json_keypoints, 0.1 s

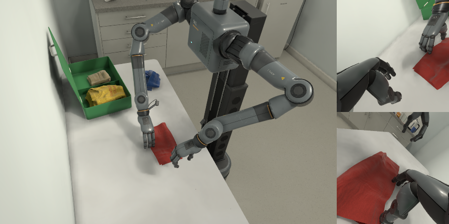R 436 123 16, 6 2 -100, 5 100 2, 91, tips 18 -5 123, 29 102 125, 6 103 125, -18 103 121. L 363 388 137, 0 0 -100, -99 17 0, 46, tips 17 -16 123, 26 -78 124, 6 -79 125, -15 -78 121. Base. Camera 724 977 1106, -30 -65 -70, -93 38 5
{"right": {"points": [429.0, 121.2, 136.2, 433.8, 67.7, 15.2, 439.0, 179.0, 17.6], "thumb": [18.1, -5.1, 123.5], "index": [28.7, 102.4, 124.7], "middle": [5.6, 103.4, 124.8], "ring": [-17.6, 103.1, 121.5]}, "left": {"points": [363.1, 387.9, 257.0, 330.5, 393.4, 137.0, 395.5, 382.4, 137.0], "thumb": [16.6, -15.6, 123.4], "index": [26.3, -77.6, 124.5], "middle": [5.6, -78.5, 124.8], "ring": [-15.4, -78.3, 121.1]}, "base": [0.0, 0.0, 0.000]}

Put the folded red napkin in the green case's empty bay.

{"right": {"points": [429.1, 121.1, 136.4, 433.9, 69.3, 15.4, 439.0, 177.8, 17.9], "thumb": [17.1, -4.1, 123.4], "index": [28.5, 101.9, 124.8], "middle": [5.6, 102.5, 124.8], "ring": [-17.6, 101.6, 121.5]}, "left": {"points": [363.4, 387.8, 256.9, 330.8, 393.3, 136.9, 395.9, 382.3, 136.9], "thumb": [16.6, -15.3, 123.4], "index": [26.2, -77.0, 124.5], "middle": [5.6, -78.6, 124.8], "ring": [-15.3, -78.5, 121.1]}}
